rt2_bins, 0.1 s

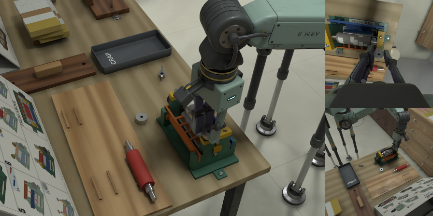R 746 57 902, 0 0 -100, 28 96 0, 25. Camera 1224 328 1514, -54 -44 -72, -65 76 2

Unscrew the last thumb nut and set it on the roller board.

0 128 128 128 128 128 170 211
